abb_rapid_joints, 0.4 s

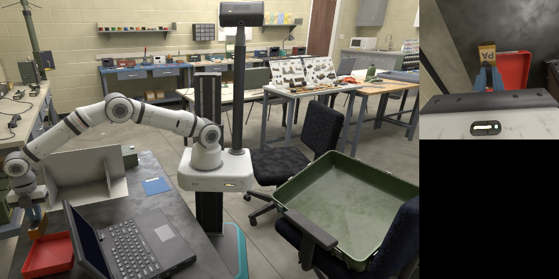R joints 58 60 59 0 62 -78, 438 -596 814, 0 1 -100, -34 94 1, 11. Torso joints 441. Base. Camera 1173 90 1448, -92 -6 -39, -6 100 -1
MoveAbsJ [57.7,59.5,59.0,0.1,61.9,-77.7], vmax, fine, tool0;
g_MoveTo 11.4;
Set_torso [440.5];
Set_base [0.0,0.0,0.0];

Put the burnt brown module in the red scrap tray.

MoveAbsJ [53.4,59.8,59.6,0.1,60.9,-73.5], vmax, fine, tool0;
g_MoveTo 0.0;
